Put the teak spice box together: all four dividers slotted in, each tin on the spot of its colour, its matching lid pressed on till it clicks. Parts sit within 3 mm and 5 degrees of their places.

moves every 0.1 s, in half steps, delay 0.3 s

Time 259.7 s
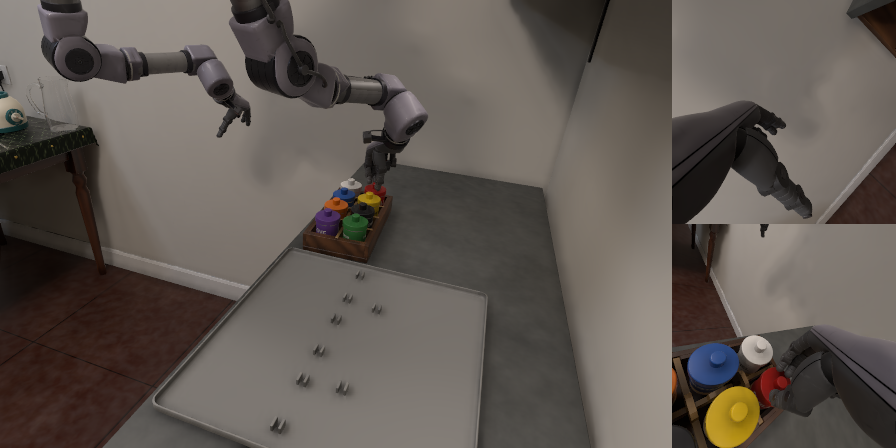C528 R534604498500600501474499597026t515525624i522566625m505567625r489540565l473538559e484527429 L429595571468589533450514414096t515512623i526395624m505394625r484394622l460398603e366536489

R446430469t500489500i501510500m500511500
R448432471t500489500i501511500m500511500
R459444474t500489500i501510500m500510500
R473462481
R486482491498498502500
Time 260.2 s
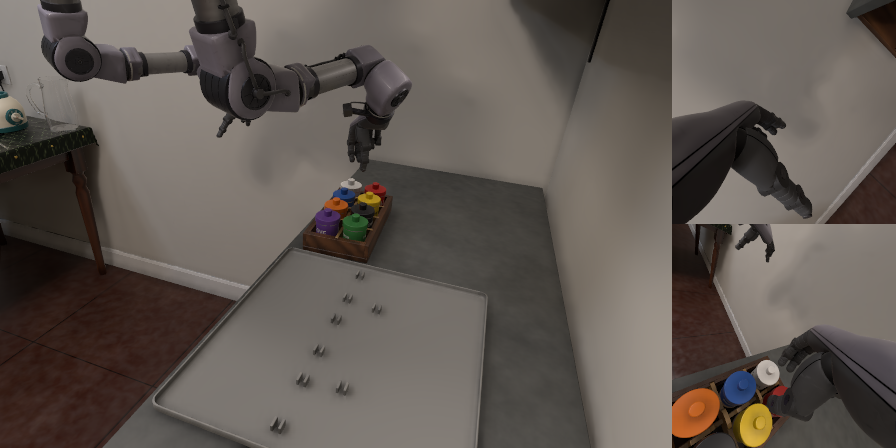C528 R521587490501600501474499597048t515516624i523578625m505578625r489540566l473538559e468534419 L429595571468589533450514414096t515512623i526395624m505394625r484394622l460398603e366536489

R496494499
hold
hold
hold
hold
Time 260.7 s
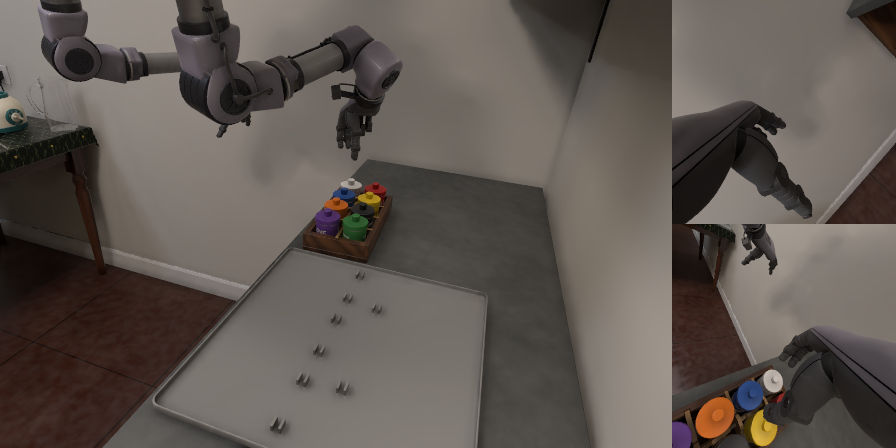C528 R516580487500600501473499596065t515507624i524586625m505586625r489540566l473538559e461536417 L429595571468589533450514414096t515512623i526395624m505394625r484394622l460398603e366536489

hold
hold
hold
hold
hold
